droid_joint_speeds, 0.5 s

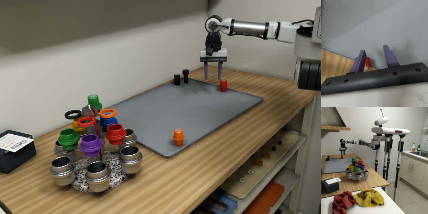R joints 74 92 -84 100 -87 96 -100, 711 -209 103, 0 1 -100, 80 60 0, 45. Torso joints 671. Base. Camera 9 852 541, 63 -65 -41, -73 -68 -5

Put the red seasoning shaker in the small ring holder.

[0.10, 0.00, -0.04, -0.34, -0.03, -0.03, -0.45, 0.59, -0.007, 0.000, 0.000, 0.000]
